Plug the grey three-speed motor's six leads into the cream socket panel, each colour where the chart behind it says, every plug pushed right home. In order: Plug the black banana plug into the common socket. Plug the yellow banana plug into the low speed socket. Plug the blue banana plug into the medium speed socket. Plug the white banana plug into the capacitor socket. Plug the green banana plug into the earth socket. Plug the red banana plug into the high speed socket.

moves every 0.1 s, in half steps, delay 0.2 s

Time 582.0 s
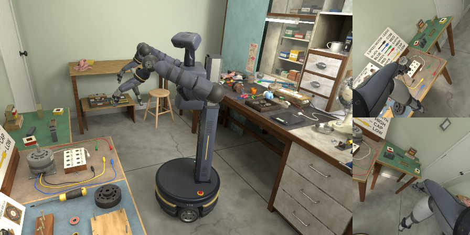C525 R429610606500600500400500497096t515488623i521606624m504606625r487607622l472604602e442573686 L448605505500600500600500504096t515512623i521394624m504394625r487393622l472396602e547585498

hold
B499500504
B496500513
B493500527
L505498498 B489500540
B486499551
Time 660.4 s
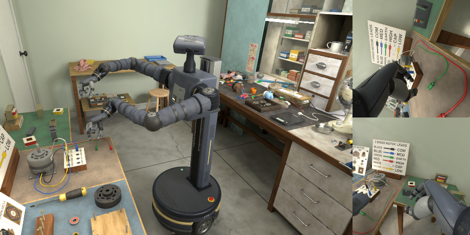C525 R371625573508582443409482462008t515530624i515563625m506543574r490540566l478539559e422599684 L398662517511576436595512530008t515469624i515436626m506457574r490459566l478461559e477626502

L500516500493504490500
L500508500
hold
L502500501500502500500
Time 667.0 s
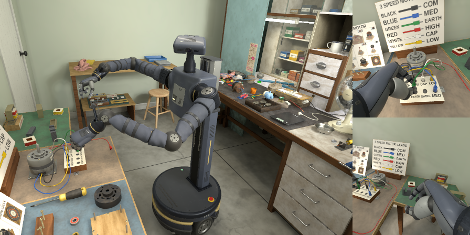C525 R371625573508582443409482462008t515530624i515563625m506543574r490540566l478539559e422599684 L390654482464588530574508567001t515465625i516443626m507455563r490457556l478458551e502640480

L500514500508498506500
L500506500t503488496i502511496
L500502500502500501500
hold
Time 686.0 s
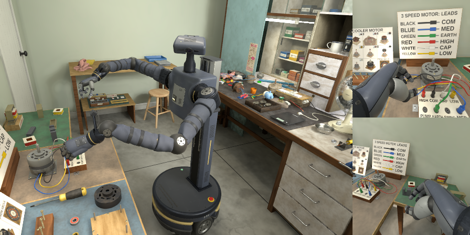C525 R371625573508582443409482462008t515530624i515563625m506543574r490540566l478539559e422599684 L390646460448579532570518569009t515470624i515437625m507456574r490460566l479460559e507639475

L506466487
L501484494
hold
L500500500
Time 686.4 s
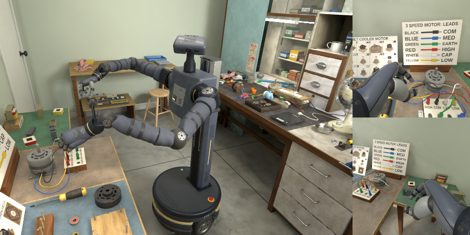C525 R371625573508582443409482462008t515530624i515563625m506543574r490540566l478539559e422599684 L392633455449579532570517569009t515470624i515437625m507456574r490460566l479460559e507631473

hold
hold
hold
hold
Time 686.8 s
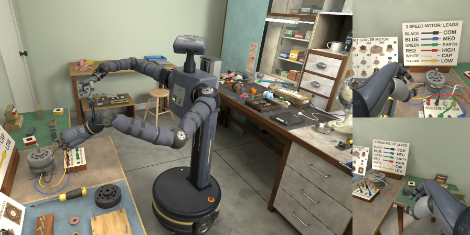C525 R371625573508582443409482462008t515530624i515563625m506543574r490540566l478539559e422599684 L392633455449579533570517569009t515470624i515437625m507456574r490460566l479460559e506631473

hold
hold
hold
hold
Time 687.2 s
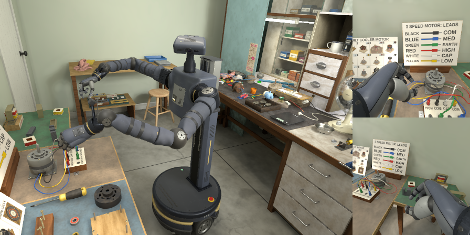C525 R371625573508582443409482462008t515530624i515563625m506543574r490540566l478539559e422599684 L392633455449579532570517569009t515470624i515437625m507456574r490460566l479460559e506631473

done
